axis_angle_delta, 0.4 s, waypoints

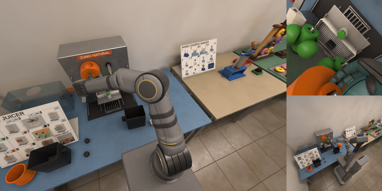R 598 235 336, 100 -3 2, 2 -1 -100, 35, tips 12 15 104, 18 63 105, 3 64 105. Base. Camera 11 132 785, 60 -23 -77, -36 -93 0

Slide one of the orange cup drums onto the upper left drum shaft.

position: 0.1 0.0 0.0; rotation: 0.14 -0.98 -0.12 0.2; gripper: 5.3; thumb: 0.1 -0.9 0.0; index: 0.0 1.0 0.0; middle: 0.0 1.1 0.0
base: 0.0 0.1 0.0
